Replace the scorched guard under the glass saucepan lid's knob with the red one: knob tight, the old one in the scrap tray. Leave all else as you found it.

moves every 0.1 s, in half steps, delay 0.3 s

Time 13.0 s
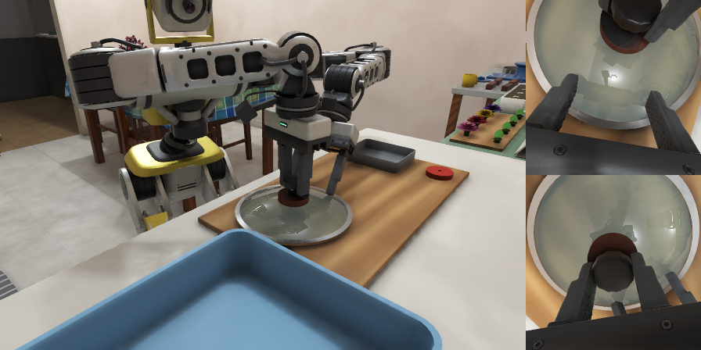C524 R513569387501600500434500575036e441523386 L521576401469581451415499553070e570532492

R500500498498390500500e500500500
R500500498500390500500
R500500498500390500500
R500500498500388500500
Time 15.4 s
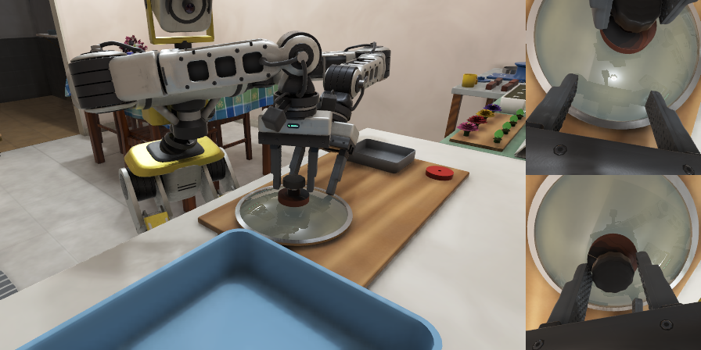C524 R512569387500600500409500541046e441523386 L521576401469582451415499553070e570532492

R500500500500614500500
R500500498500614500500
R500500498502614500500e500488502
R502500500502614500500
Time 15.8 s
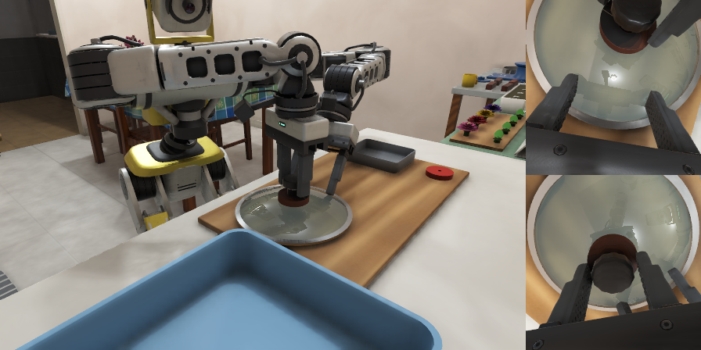C524 R512569387500600500459501591046e440521386 L521576401469581451415499553070e570532492

R502500500500612500500
R500500500500612502500
R500500500500614500500e502486504
R500502500500614500500
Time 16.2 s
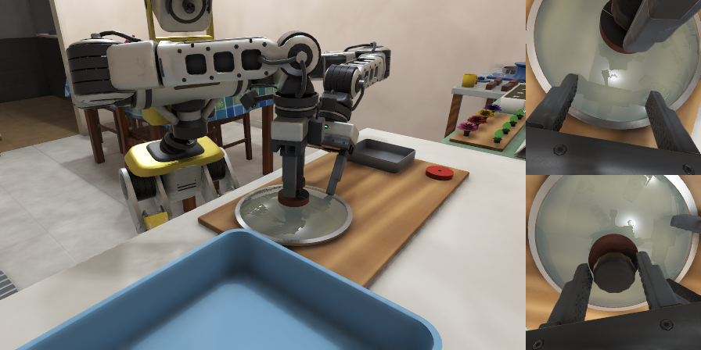C524 R512569387501600500550500587046e440519387 L521576401469582451415500553070e570532492

R500500500500612500500
R500500500502612500500
R500500500500614500500e498486504
R500502498500614500500
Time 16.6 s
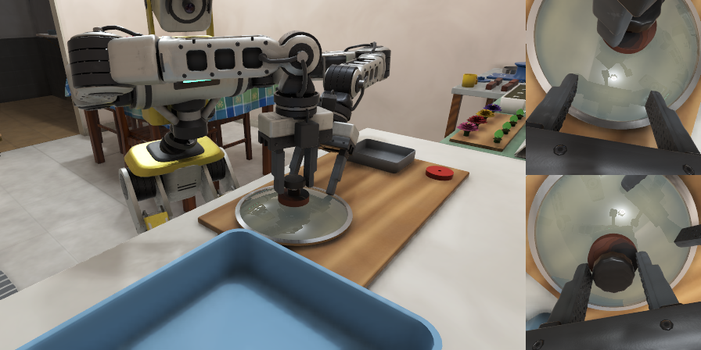C524 R512569387500600500598500522046e440517387 L521576401469581451415500553070e570532492

R502500500500614500500
R500500500500606500500e498488504
R500500500500566500500
R500502500500524500460
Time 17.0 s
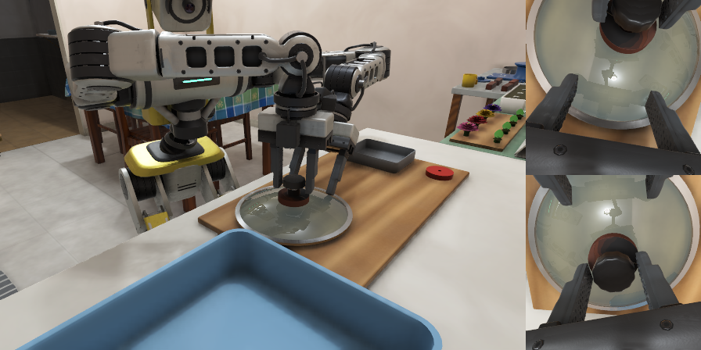C524 R512569387500600500582500443046e440515388 L521576401469581451415500553070e570532492

R502502500500504500460
R500500500500492500460
R500500500500452500500
R500500500500410500500e502506498
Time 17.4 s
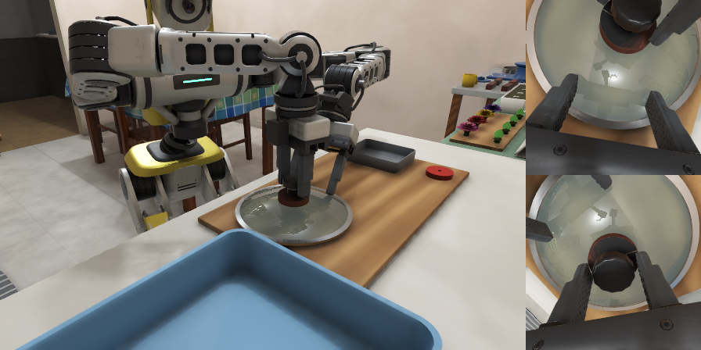C524 R512569387500600500553500415041e440514388 L521576401469582451415499553070e570532492

R500500500500390500500
R500500500500388500500
R500500500500386500500
R500500502500386500500e502506498
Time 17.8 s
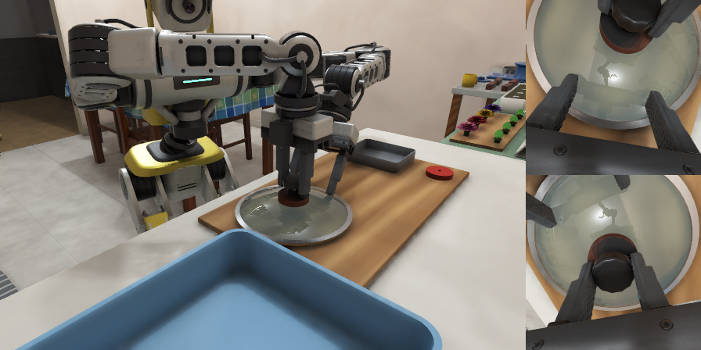C524 R512569387500600500584500445036e440515388 L521576401469582451415499553070e570532492

R500500502500386500500
R500500502500386500500
R500500500502386500500
R500500500502386500500e500506498
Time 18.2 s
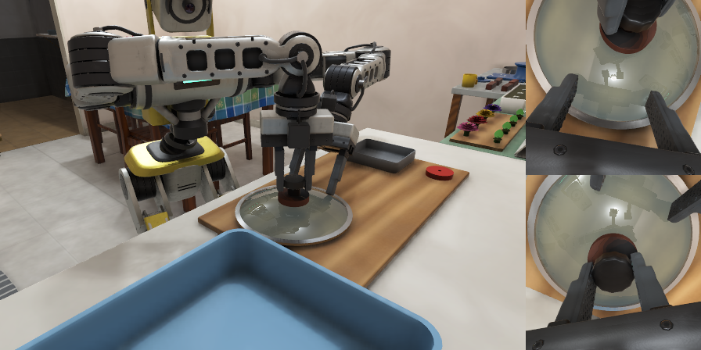C524 R512569387500600499599500515036e440517387 L521576401469582451415499553070e570532492

R500500500500386500500
R500500500500386500500
R500500500500386500500
R500500500500386500500e500504500
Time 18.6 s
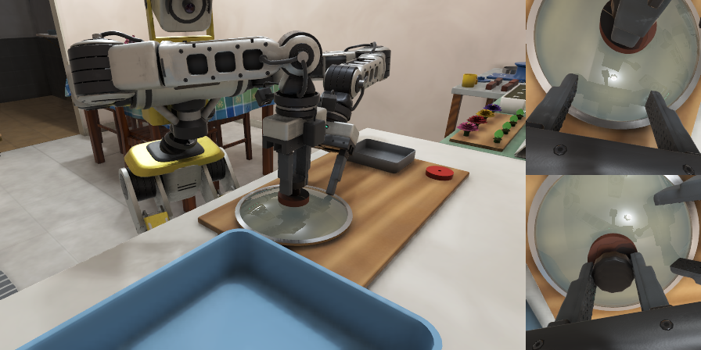C524 R513569387500600500555500583036e441520387 L521576401469582451415499553070e570532492

R500500500500388500500
R500500500500388500500
R500500500500386500500e500506498
R500500500500386500500
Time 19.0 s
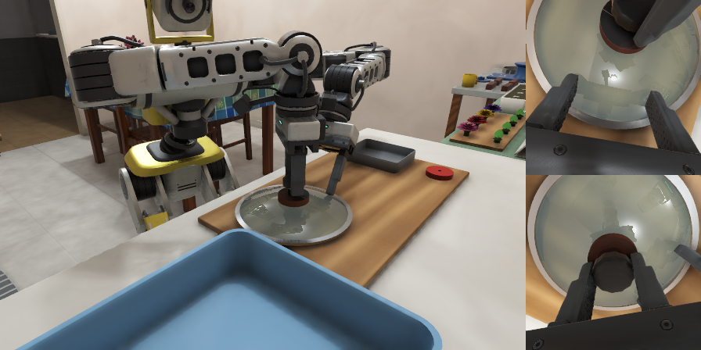C524 R513569387500600500466500594036e441522386 L521576401469581451415499553070e570532492

R500500500500386500500
R500500500500386500500e500504500
R500500500500386500500
R500500500500386500500
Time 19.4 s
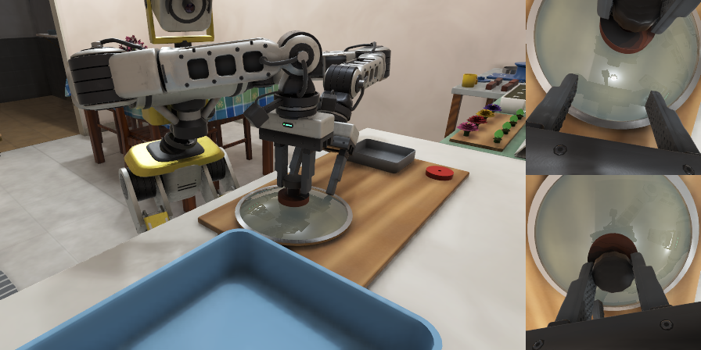C524 R512569387500600500412500547036e441523386 L521576401469582451415499553070e570532492

R500500500500386500500e502502500
R500500500500386500500
R500500500500386500500
R500500500500394500500
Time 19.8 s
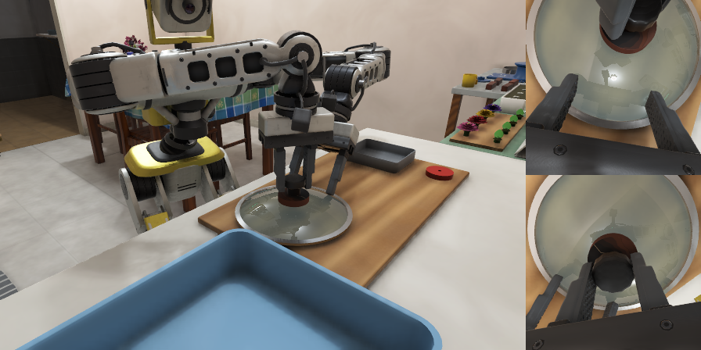C524 R512569387500600500410500457036e441524386 L521576401469582451415499553070e570532492

R500500500500432500500
hold
R502500500500496500500
hold
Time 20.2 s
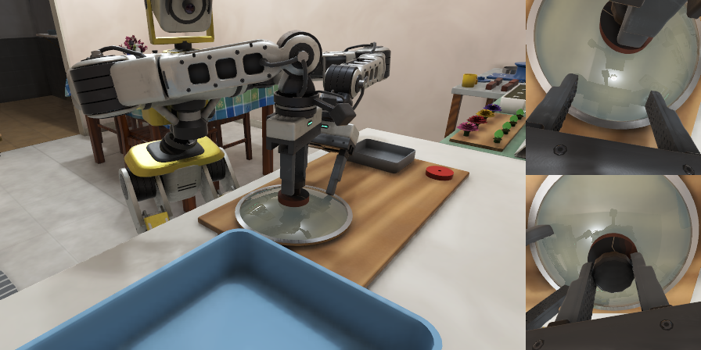C524 R512569387500600500459500409036e441526386 L521576401469582451415499553070e570532492

hold
R500500500500502500510
R500500500500512500500e498492500
R500500500500550500500
R500500498500588500500
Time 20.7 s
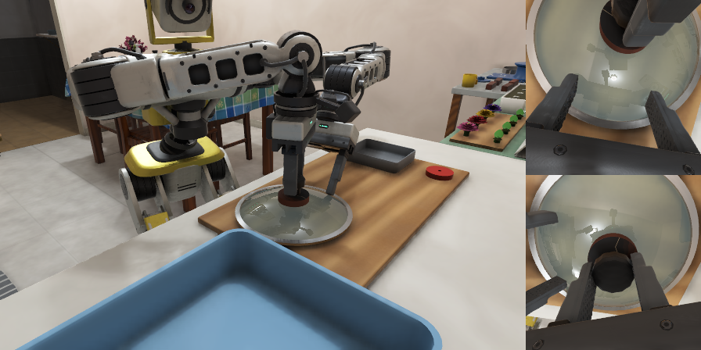C524 R512569387500600500470500405036e441526386 L521576401469582451415500553070e570532492

R500502498500608500500e498494500
R500502498500614500500
R500500500500614500500
R500500500500614500500e502492502
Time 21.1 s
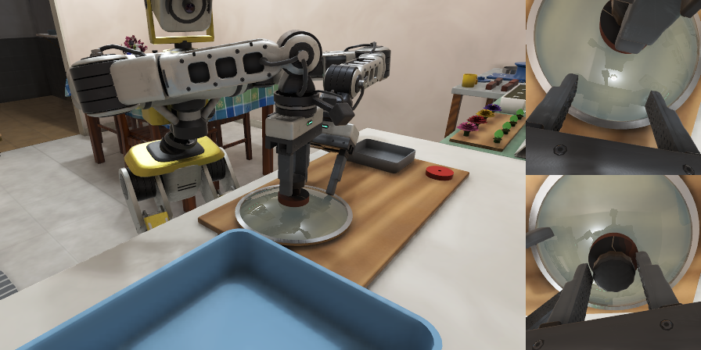C524 R512569387500600500432500427046e441524386 L521576401469582451415499553070e570532492

R500500500500614500500
R502500500500612500500
R500502500502612500500e498494500
R500502500502614500500
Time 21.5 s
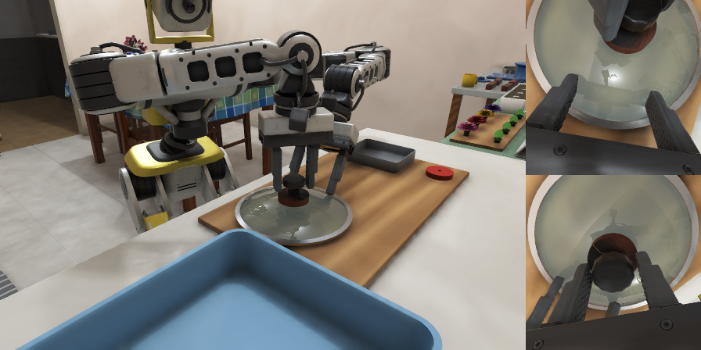C524 R512569387500600500400500501046e441523386 L521576401469581451415499553070e570532492

R500500498500614500500
R502500500500614500500e500492502
R500500500500614500500
R500500500500612502500
